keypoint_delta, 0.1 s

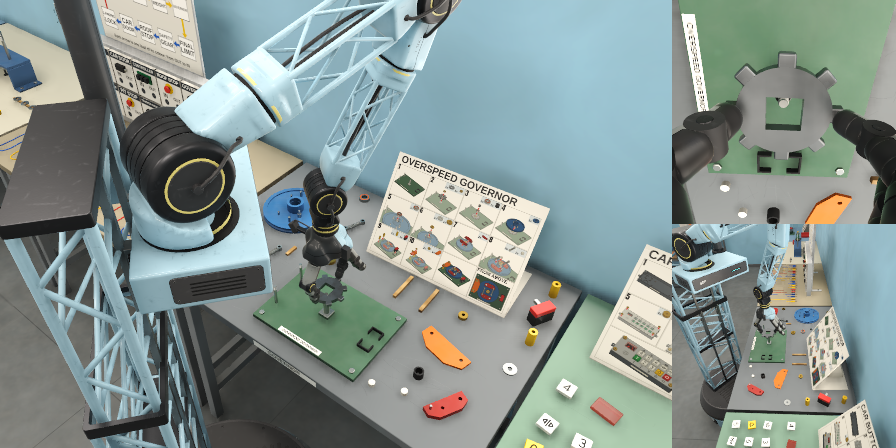R -21 1024 955, 0 100 0, 62 0 79, 70, tips 0 -45 176, 30 102 174, 0 49 178, -30 102 174. Base. Camera 1151, 0 66 75, 100 0 0

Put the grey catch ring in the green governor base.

R499504500509500512491500490t500527493i500506496m500459490r500506496 B500500500
